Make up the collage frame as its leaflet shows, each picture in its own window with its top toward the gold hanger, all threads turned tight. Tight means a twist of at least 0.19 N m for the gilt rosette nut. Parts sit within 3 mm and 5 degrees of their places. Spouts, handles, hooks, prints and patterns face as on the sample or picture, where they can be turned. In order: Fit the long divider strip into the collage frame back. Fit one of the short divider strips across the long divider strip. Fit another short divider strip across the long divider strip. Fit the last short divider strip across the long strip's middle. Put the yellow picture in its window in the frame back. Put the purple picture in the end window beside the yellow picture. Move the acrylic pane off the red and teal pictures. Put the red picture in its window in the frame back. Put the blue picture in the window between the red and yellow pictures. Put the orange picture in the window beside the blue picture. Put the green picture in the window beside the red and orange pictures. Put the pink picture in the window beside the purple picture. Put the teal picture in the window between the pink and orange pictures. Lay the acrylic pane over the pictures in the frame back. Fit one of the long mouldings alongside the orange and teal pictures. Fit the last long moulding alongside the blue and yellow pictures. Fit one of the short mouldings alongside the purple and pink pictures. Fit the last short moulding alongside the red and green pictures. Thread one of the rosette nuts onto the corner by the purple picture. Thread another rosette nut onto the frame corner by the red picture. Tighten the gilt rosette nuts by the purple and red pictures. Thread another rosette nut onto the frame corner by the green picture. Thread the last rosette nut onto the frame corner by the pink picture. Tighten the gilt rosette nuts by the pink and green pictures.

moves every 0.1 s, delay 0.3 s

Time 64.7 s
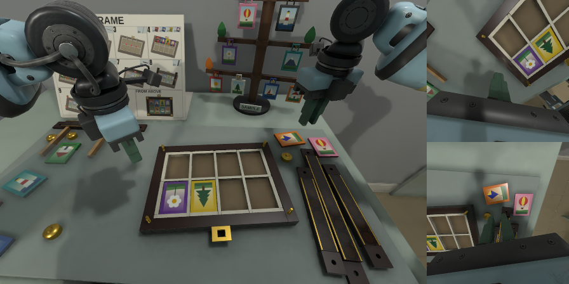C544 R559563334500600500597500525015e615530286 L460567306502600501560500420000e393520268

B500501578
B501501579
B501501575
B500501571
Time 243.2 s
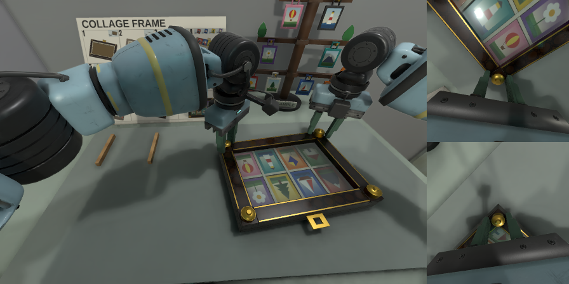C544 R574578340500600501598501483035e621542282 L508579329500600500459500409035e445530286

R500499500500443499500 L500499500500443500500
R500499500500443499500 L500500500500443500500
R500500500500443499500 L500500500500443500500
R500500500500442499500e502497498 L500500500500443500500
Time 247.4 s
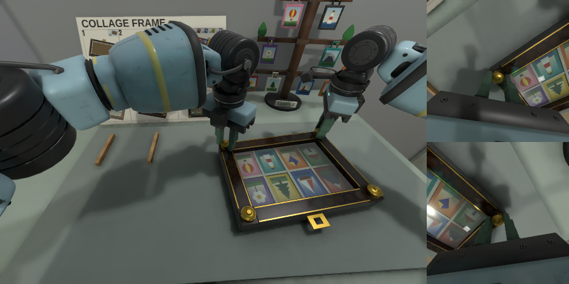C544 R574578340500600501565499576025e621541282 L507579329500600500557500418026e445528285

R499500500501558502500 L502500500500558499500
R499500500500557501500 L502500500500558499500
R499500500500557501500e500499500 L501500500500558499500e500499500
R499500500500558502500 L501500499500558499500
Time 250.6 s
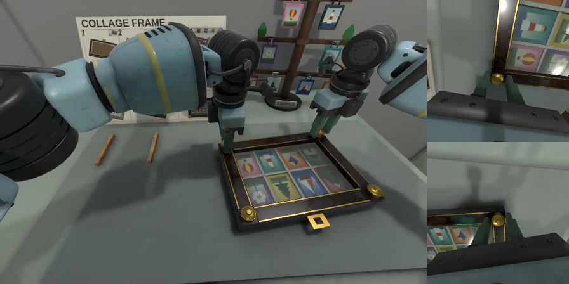C544 R574577340500600501577500563034e621542282 L508578329500600501542500409034e445528285

R500500500500443499500 L500500500500443500500e501493499
R500500500500443499500 L500500500499443500500
R500500500500443500500 L500500500499443500500
R500501500500442499500 L500501500500442500500
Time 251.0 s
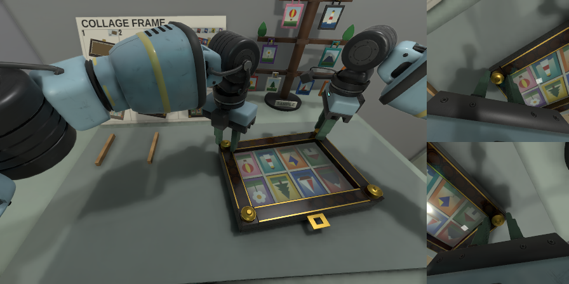C544 R574578340500600501512499599034e621541282 L508579329500600501593500462034e445526285

R500500500500442499500e501498499 L500500500500442500500
R500499500500443499500 L499499500500443500500
R500499500500443499500 L500499500500442500500
R500500500500443499500 L500500500500443500500
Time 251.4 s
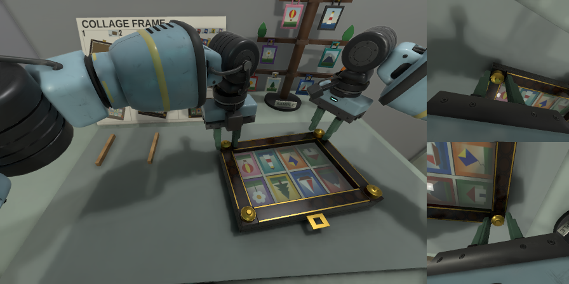C544 R574578340500600501426499567034e621541282 L508579329500600500584500555034e445525285

R500501500500443499500e501499499 L500501500499443500500
R500501500500442499500 L500500500499442500500
R500500500500446499487 L500500500500447500487
R500499501500467500500 L500500500500467500500
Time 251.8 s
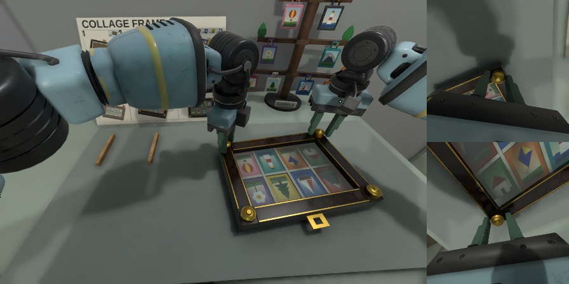C544 R574578340500600501400500498034e621541282 L508579329500600501523499597034e445523284

R500500500500488500500 L500500500500488500500
hold
hold
R499500500500501500492 L500500500500500500494
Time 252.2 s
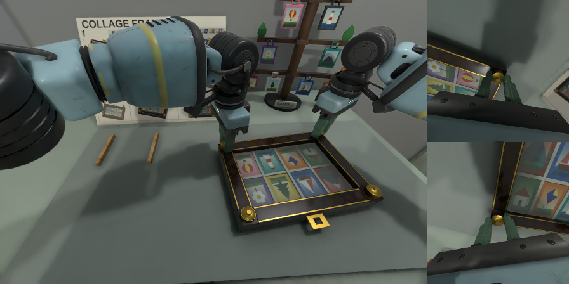C544 R574578340500600501420501440026e621541282 L508579329500600501462499593025e445522284

hold
hold
R499500500500524501500e501498499 L500500500500524500500
R499500500500547501500 L500500500500548500500
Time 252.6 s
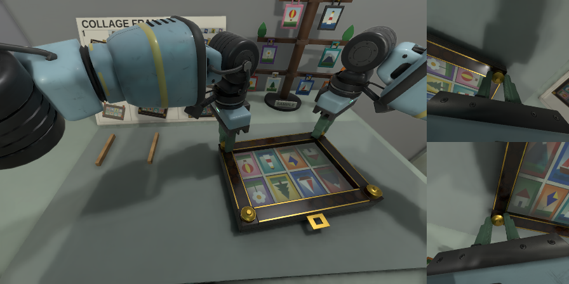C544 R574578340500600501420501440026e621541282 L508579329500600501462499593025e445522284

R499500500500556501500 L500500500500557500500
R499500500500558502500e501501499 L500500500500558500500
R499500500500558502500 L500500500500557500500
R499500500500557502500 L500500500500557500500
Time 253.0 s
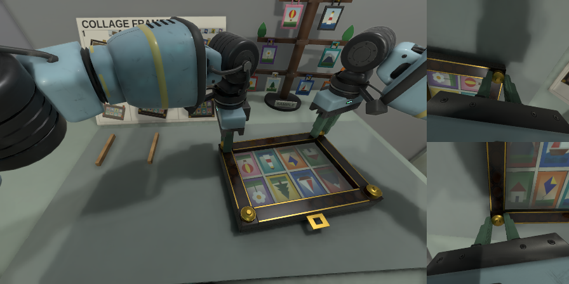C544 R574578340501600501400501491026e621541282 L508579329500600500517499598025e445523285

R499500500501557502500e501498500 L500500501500557500500
R499500500501557502500 L500500501500557500500e501501500
R500500500501557502500 L500500501500557500500
R500500500501557502500 L501500501501557500500
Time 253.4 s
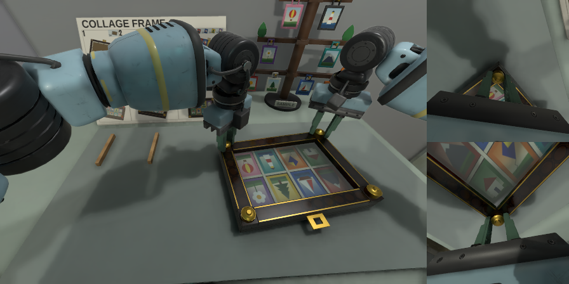C544 R574578340501600500422500562026e621541282 L508579329500600500580500560025e445525285

R499500500501558502500 L501500501501558500500
R499500500501558502500 L501500501500558499500
R499500500501558501500e501501499 L501500501500558499500
R499500500501557501500 L501500501501557499500
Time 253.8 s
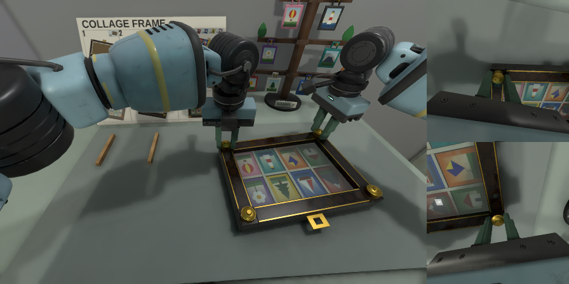C544 R574578340500600500495500600026e621542282 L508579329500600500598500479025e445526285

R500500500501557501500 L502500500500557499500
R500500500501557501500e501500499 L502500500500557499500
R500500500501557501500 L502500500500558499500
R499500500500557501500e501500499 L502500500500558499500
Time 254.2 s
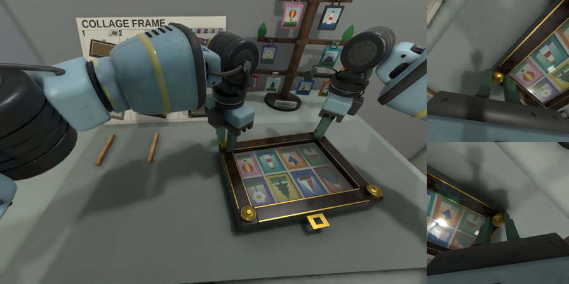C544 R574578340500600500573500568026e621542282 L507579329500600500548500412025e445528285

R499500500500557501500 L502500500500557499500
R499500500500558502500 L502500500500557499500
R499500500501557502500e501500499 L502500499500557499500
R499500500501557502500 L502500499500558499500
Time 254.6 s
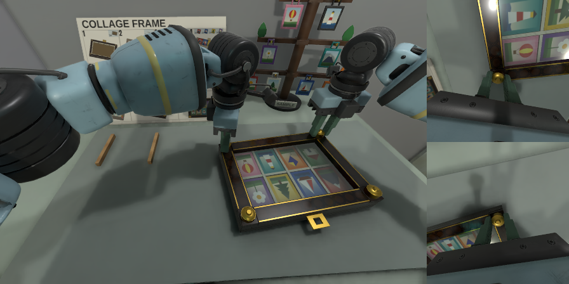C544 R574578340501600501598499479026e621542282 L507579329500600500454500411025e445529285

R499500500501557502500 L502500499500558499500
R499500500501557502500e502501498 L501500499500558499500
R499500500501557502500 L501500499500557499500
R499500500501558502500 L501500499500557500500
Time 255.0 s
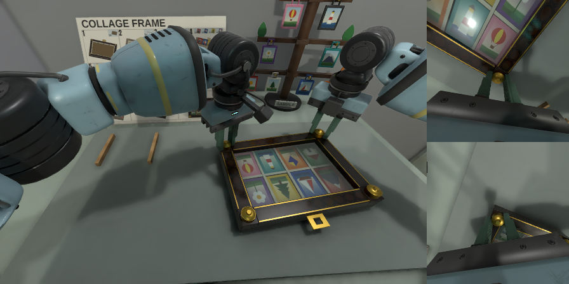C544 R574578340501600500548500412026e621543282 L508579329500600501403500476025e445530286

R499500500501557501500e502500498 L501500499500557500500
R499500500501553501510 L501500499500554500510
R499500500501534501508 L500499499500535500500
R500500500501513500500
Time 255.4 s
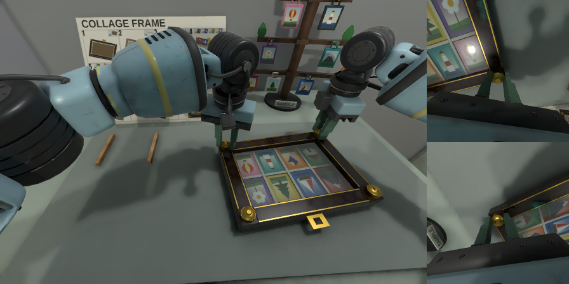C544 R574578340500600500475500403026e621543282 L508579329500600501413499549025e445531286

L500500500
R501500500501496500500 L500500500500496500500
R500500500500477500500 L500500500500477500500
R500500500500457499500 L500500500500457500500
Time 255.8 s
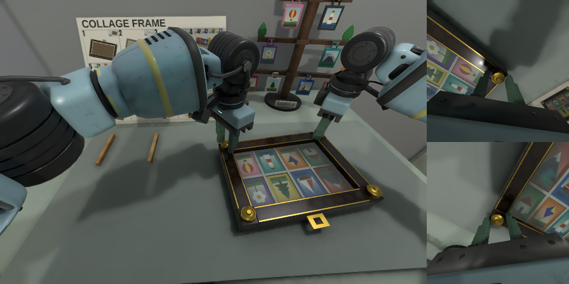C544 R574578340500600501438500421034e621543282 L508579329500600501440499580035e445531286

R500500500500447499500e501497500 L500500500499448500500e501496499
R500500500500446499500 L500500500499446500500
R500499500500446499500 L500500500500446500500
R500500500500445499500 L500500500500445500500
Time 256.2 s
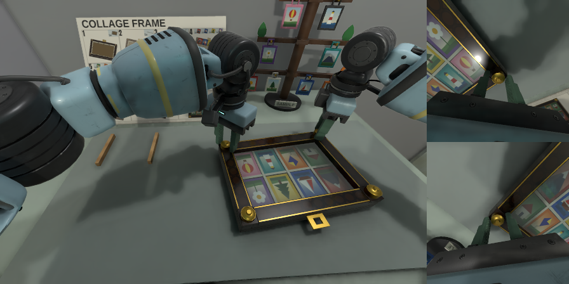C544 R574578340500600501487501401034e621543282 L508579329500600500408500538035e445530286

R500500500500446499500e501498499 L500500501500445500500
R500500500500445499500 L500500501500445500500
R500500500500446499500 L500500500500446500500
R500500500499446499500 L500500499500446500500
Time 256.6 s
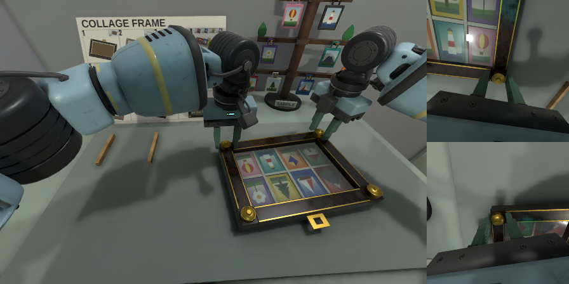C544 R574578340500600501555501417034e621542282 L508579329500600500405500468035e445529285

R500500500499445499500e500497500 L500500500500446500500
R500500500500446500500 L500500500500446500500
R501500500500447500500 L500500500500446500500
R500500500500446499500 L500500500500446500500
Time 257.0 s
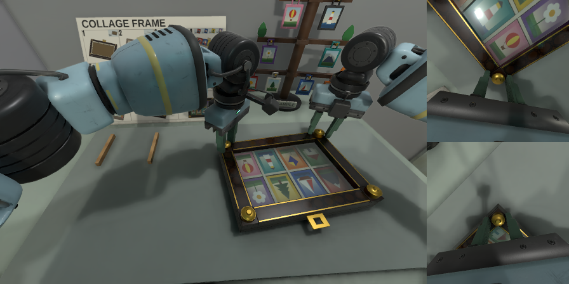C544 R574578340500600501599500483034e621542282 L508579329500600500458500409035e445529285

R500500501500446499500e500498500 L500500500500446500500
R500500500500446499500 L500500500500446500500
R500500500500445499500 L500500500500445500500
R500500500500449499487 L500500500500450500486e500493499
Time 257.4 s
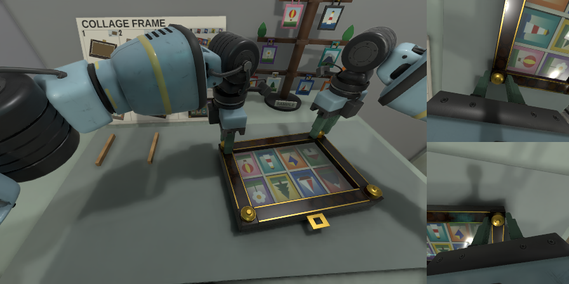C544 R574578340500600501580500559034e621542282 L508579329500600500537500407035e445528285

R500500500500468500500 L500500500500468500500
R500500500500489500500 L500500500500488500500
hold
hold
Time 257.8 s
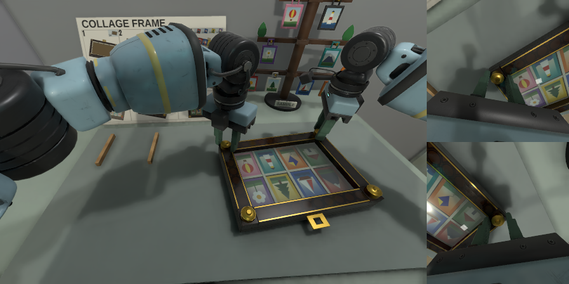C544 R574578340500600501515499599026e621542282 L508579329500600501592500460026e445526285

R500500500500500500493 L501500499500501500492
R500500500500500500504
hold
hold
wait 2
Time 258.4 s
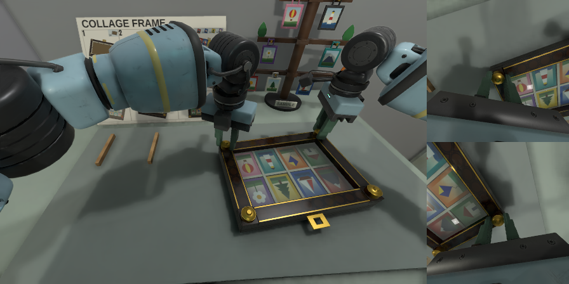C544 R574578340500600500514500599026e621542282 L508579329500600501592500461026e445526285

R500500500500522500500 L501500499500522500500
R500500500500544501500e502498498 L501500499500544500500
R500500500501553501500 L501500499500554500500
R500500500500553501500 L501500499500554500500
R500500500500554501500 L500500500500554500500
R500500499500553501500e500500500 L500500500500554500500
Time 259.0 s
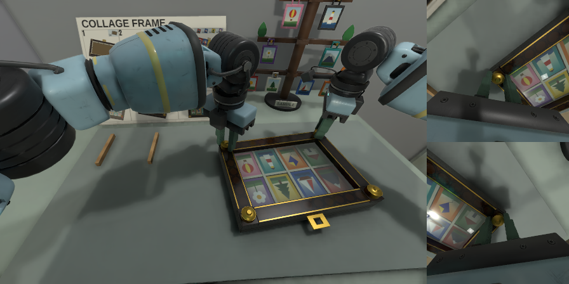C544 R574578340500600501561499579026e621541281 L508579329500600501562501421026e445527285

R500500499500553501500 L500500500500554500500
R500500499500553502500 L500500500500553500500
R499500499500553502500e501501499 L500500500500553500500
R499500499500553502500 L500500500500552500500
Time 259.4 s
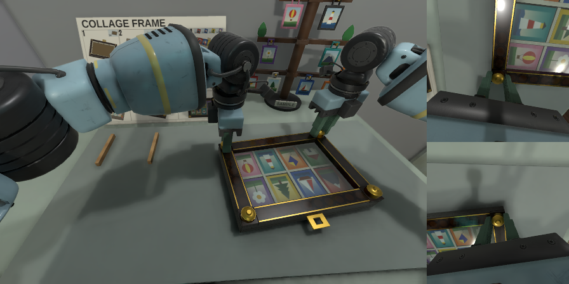C544 R574578341500600501599499512026e621542282 L508579329500600501486501401026e444529285

R499500499500553502500 L501500500500553500500
R499500499500553502500e501498500 L501500500500553500500
R499500500500553502500 L501500500500553500500
R499500500500553502500 L501500500500553500500
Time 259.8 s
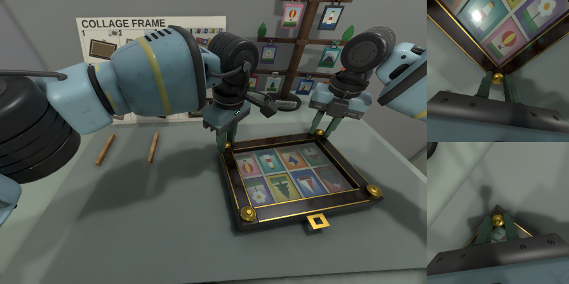C544 R575578340500600501572500430025e621543282 L508579329500600500414500448026e444530285

R499500500500553501500 L501500500500554500500
R499500500501550501500 L501500500500550500500
R499500500501532501500e501498499 L501500500500532500500
hold
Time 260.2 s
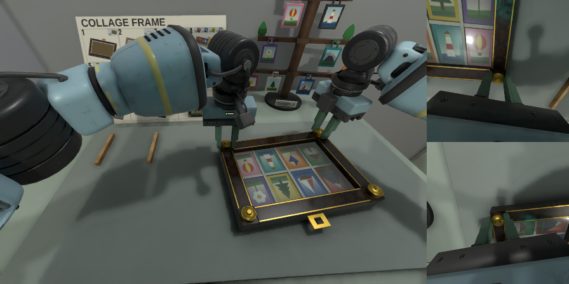C544 R575577340500600500502500400025e621542282 L508578329500600500403500523026e444530286

L501500500500503499504
R500500500500502500500
hold
hold
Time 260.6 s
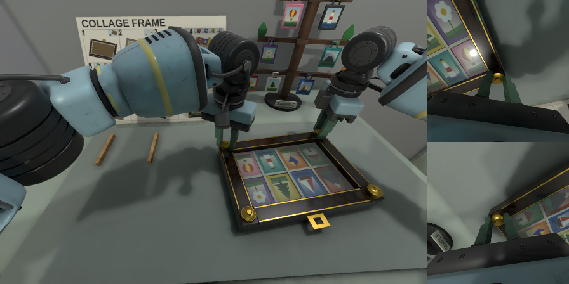C544 R574578340500600501484501401026e621542282 L508579329500600500409500542025e445531286

R500500500500502500510 L501500500500511500500
R500500500500501500509 L501500500500521500500
L501500499500516500500
hold
hold
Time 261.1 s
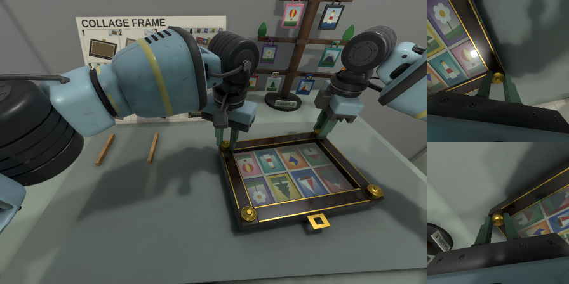C544 R574578340500600501483501401035e621542282 L508579329500600500416500554025e445531286

hold
hold
L500500499500502499511
hold
L500500500
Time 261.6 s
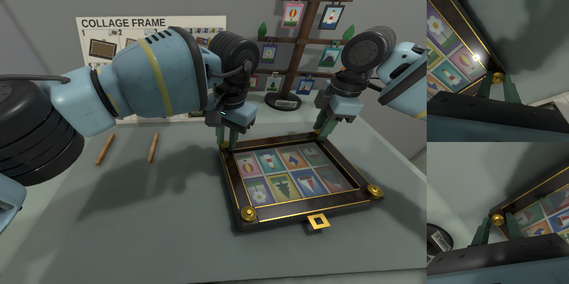C544 R574578340500600501483501402035e621542282 L508579329500600501419499558025e445531286

hold
R500493500 L500493500
R500480500 L499480500
R507468501e500483500 L493468499
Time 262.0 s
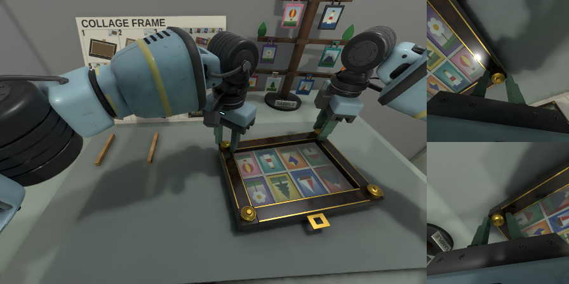C544 R574578340500600501483501402035e621542282 L508579329501600501420500560036e444531286

R519461502e504471496 L481461498
R525463503e506471493 L474463497e479478496
R524469503e506476491 L475469497
R517481502e503482495 L483480498
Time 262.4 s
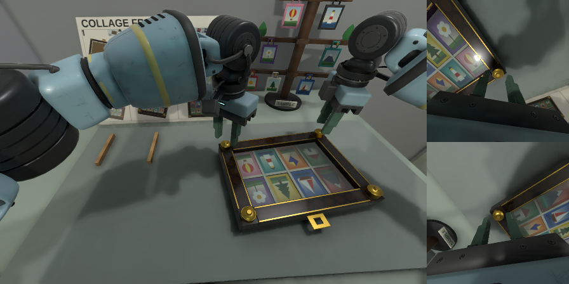C544 R577568341500600501483501402035e621535281 L506569328501600501420500560036e442525285

R508492501
L499499500
hold
hold
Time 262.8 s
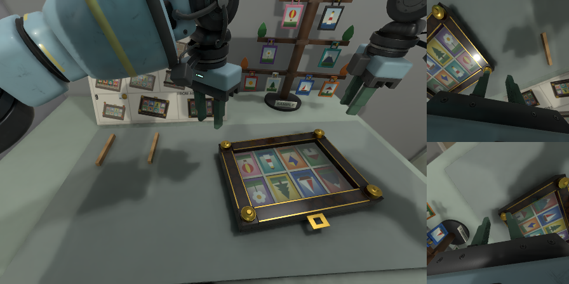C544 R585557342500600501483501402035e623527279 L497558327501600501420500560036e435520284

hold
hold
hold
hold
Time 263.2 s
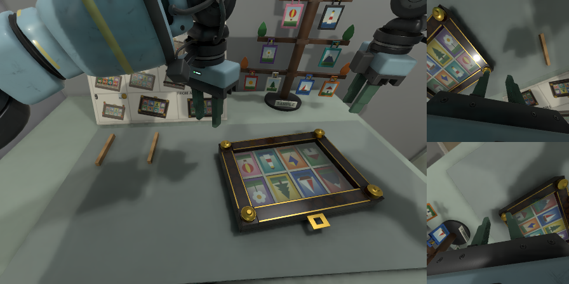C544 R585556342500600501483501402035e623527279 L497557327501600501420500560036e435519284

hold
hold
hold
hold
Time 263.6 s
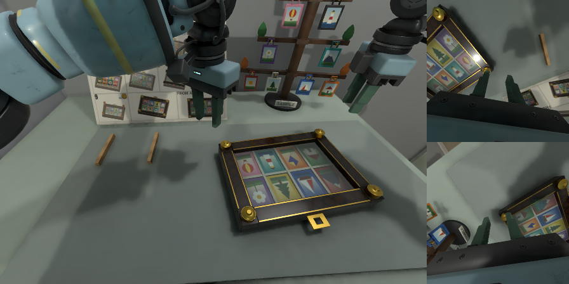C544 R585557342500600501483501402035e623527279 L497557327501600501420500560036e435519284

done
